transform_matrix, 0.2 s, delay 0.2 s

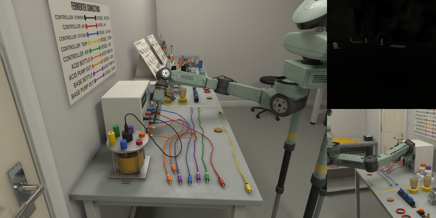R 837 -47 57, 17 53 -83, 1 -85 -53, 24. Base. Camera 692 969 528, 9 -92 -37, -100 -8 -4
matrix: 0.986 0.013 0.167 0.837 -0.078 -0.845 0.528 -0.047 0.148 -0.534 -0.833 0.057; gripper: 0.024
base: 0.000 0.000 0.000

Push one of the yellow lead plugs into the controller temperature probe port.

matrix: 0.987 -0.070 0.142 0.786 -0.132 -0.856 0.500 -0.088 0.086 -0.513 -0.854 0.105
